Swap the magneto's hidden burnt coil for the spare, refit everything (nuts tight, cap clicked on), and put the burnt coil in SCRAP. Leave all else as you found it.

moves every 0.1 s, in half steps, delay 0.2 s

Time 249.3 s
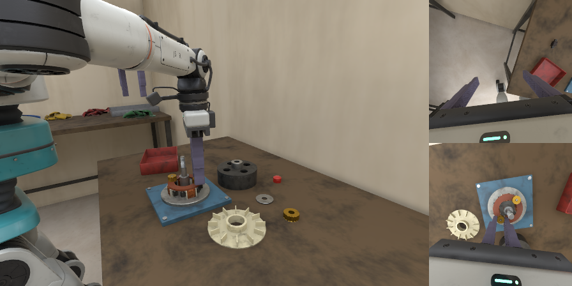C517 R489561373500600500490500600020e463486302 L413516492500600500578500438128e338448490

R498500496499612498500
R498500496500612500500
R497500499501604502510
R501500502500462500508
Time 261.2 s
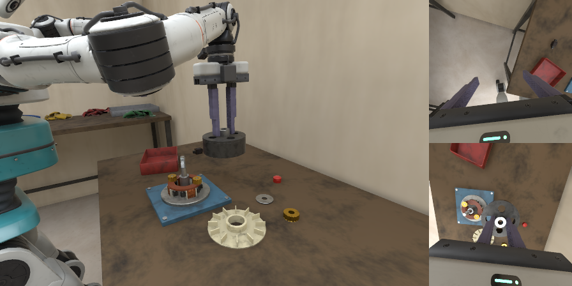C517 R504535389500600501590499543032e477492324 L413516492500600500578500438128e338448490

R425460457
R426468459
R438500466
R456536475
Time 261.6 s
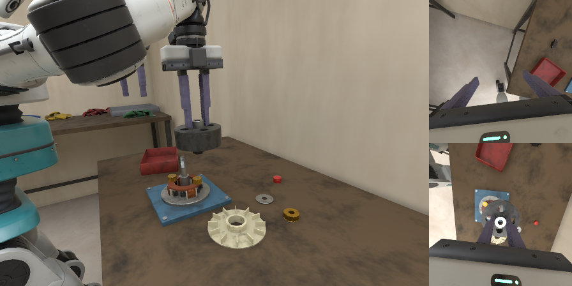C517 R488527380500600501590499543032e471488313 L413516492500600500578500438128e338448490

R478556486
R491554495
R497540499e495502494
R500524500e499506498
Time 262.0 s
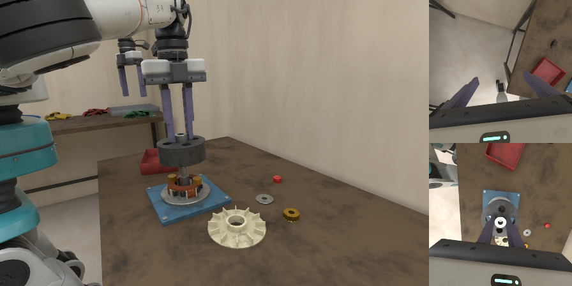C517 R480536375500600501590500543032e464485303 L413516492500600500578500438128e338448490

R500508500
hold
hold
hold
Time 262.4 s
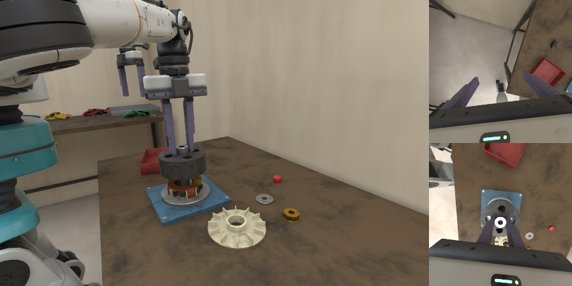C517 R480542375500600501590500543032e463486302 L413516492500600500578500438128e338448490

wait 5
R499492503
hold
hold
hold
hold
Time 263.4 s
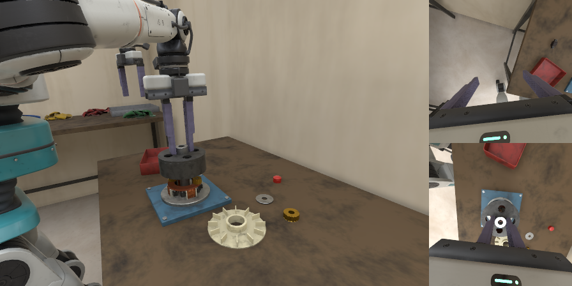C517 R480542375500600501590500543032e463486302 L413516492500600500578500438128e338448490

R500496500
R500498500
R499502498
R497504499
R497504499
R500504500
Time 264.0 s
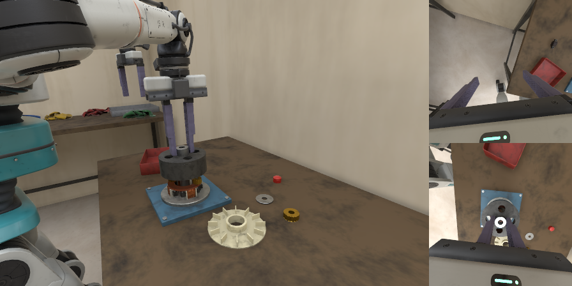C517 R480543375500600501590500543032e463486302 L413516492500600500578500438128e338448490

R500504500
R498504501
R498504501
R498504501
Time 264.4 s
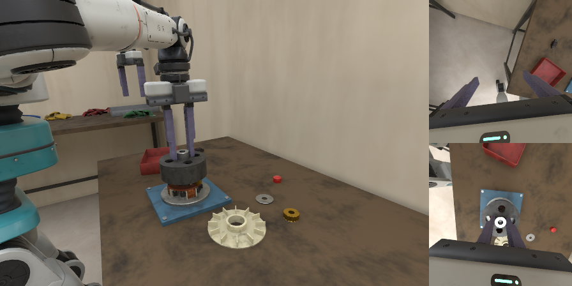C517 R480546375500600501590500543032e462485302 L413516492500600500578500438128e338448490

R500504500
R499504498
R499504498
R498504501
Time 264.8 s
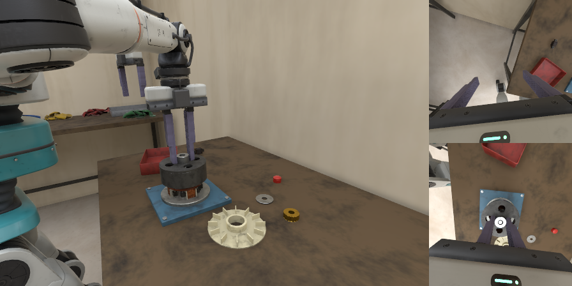C517 R480548375500600501590500543032e462485302 L413516492500600500578500438128e338448490

R498504501
R498504501
R498508501
R498514501498500501500
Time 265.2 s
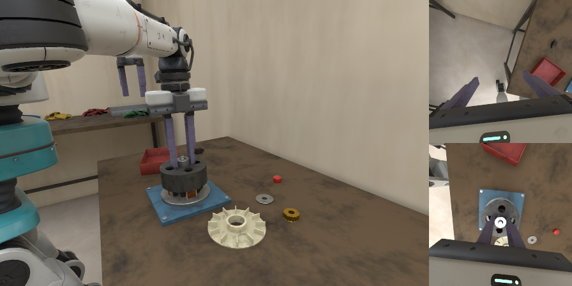C517 R480550375500600501590500543032e462485301 L413516492500600500578500438128e338448490

R500494500500500500500
R500494500
hold
hold
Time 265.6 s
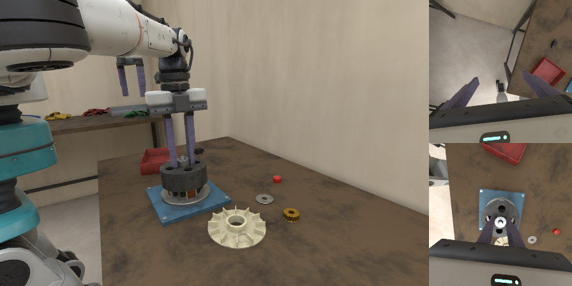C517 R480550375500600500590500544032e463485302 L413516493500600500578500438128e338448490

hold
hold
hold
R498496501
R498498501
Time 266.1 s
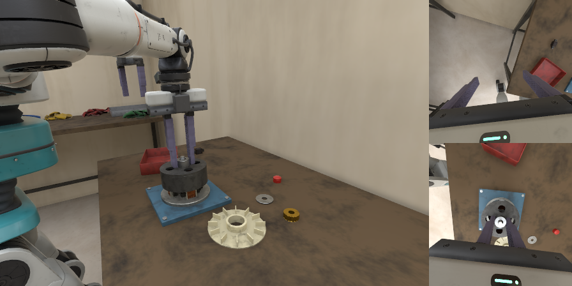C517 R480550375500600501590500543032e462485302 L413516492500600500578500438128e338448490

R500500500
R500500500
R500500500
R498502501
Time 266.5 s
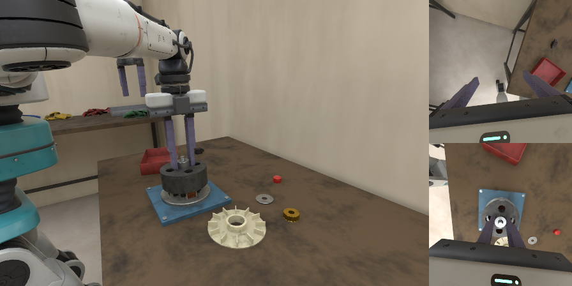C517 R480551375500600501590499543032e462485302 L413516492500600500578500438128e338448490

hold
R498500501
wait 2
R498498501
hold
R499498503
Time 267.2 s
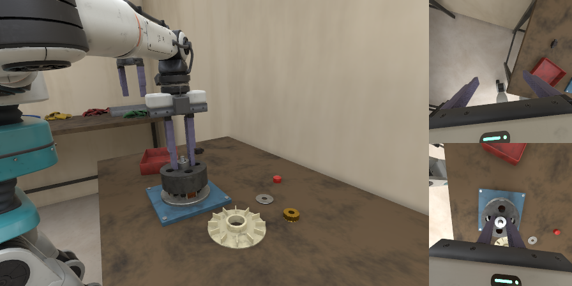C517 R480551375501600500590499543032e462485302 L413516492500600500578500438128e338448490

R501494502500500500500
R501494502
R501498502
R500502500500500500500
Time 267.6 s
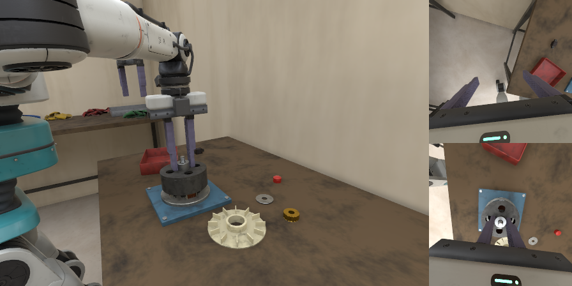C517 R480552375500600500590500543032e463485302 L413516492500600500578500438128e338448490

R500502500
R500502500
R500502500
R500504500
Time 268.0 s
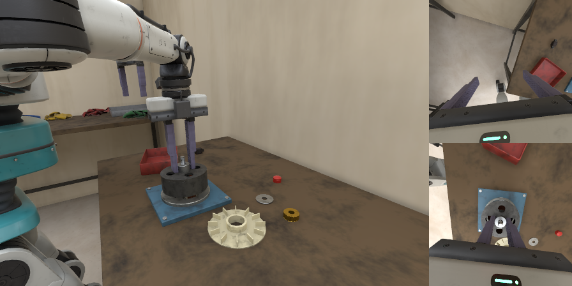C517 R480554375500600500590500543032e463485302 L413516492500600500578500438128e338448490

R500506500
R500506500
R500508500
R500510500
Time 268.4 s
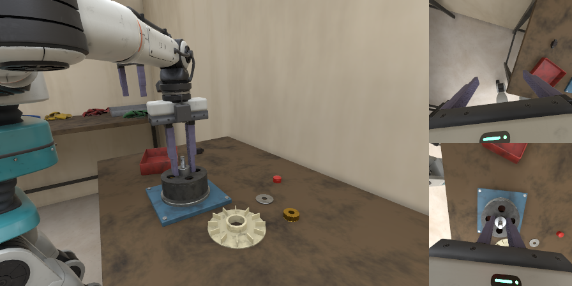C517 R480556375500600500590500543032e463485302 L413516492500600500578500438128e338448490

R499510498498500501500
R499508498
R499506498499500503500
hold
R496506497
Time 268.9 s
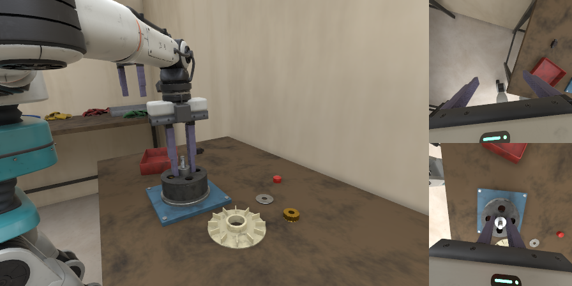C517 R480556375500600500590500543032e462485302 L413516492500600500578500438128e338448490

R500494500500500500500
hold
L500500500
hold
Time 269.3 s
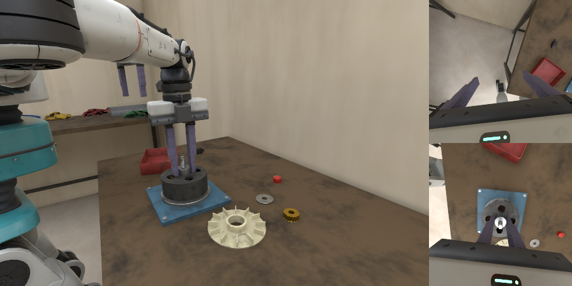C517 R480556375499600501590500543032e462485301 L413516493500600500578500438128e338448490

hold
R500500500500500500514
hold
hold
hold
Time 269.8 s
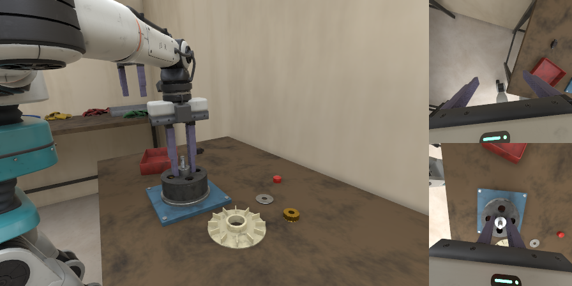C517 R480556375499600501590500543032e462485301 L413516492500600500578500438128e338448490

hold
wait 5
R500502500
hold
hold
